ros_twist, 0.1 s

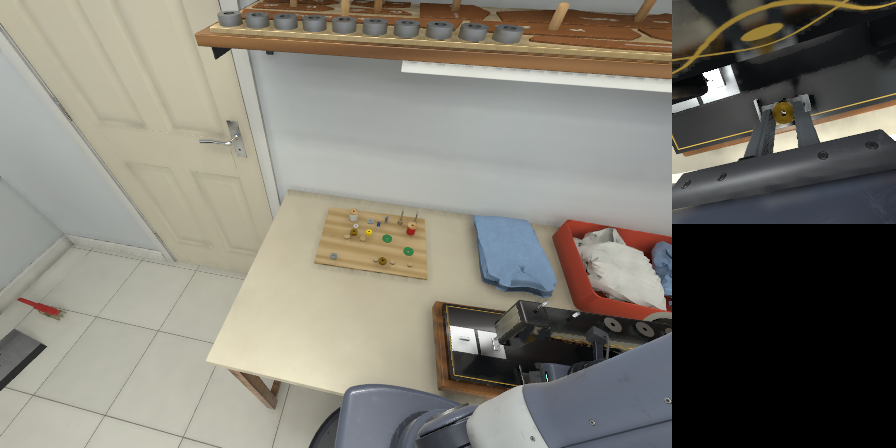R 256 -239 98, 28 1 -96, 4 -100 0, 25. Base. Camera 17 168 766, 65 13 -74, 20 -98 0

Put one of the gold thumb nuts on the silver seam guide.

twist: {linear: {x: 0.003, y: -0.001, z: -0.020}, angular: {x: 0.00, y: 0.00, z: 0.00}}
gripper: {position: 0.019}
cmd_vel: {linear: {x: 0.000, y: 0.000}, angular: {z: 0.00}}
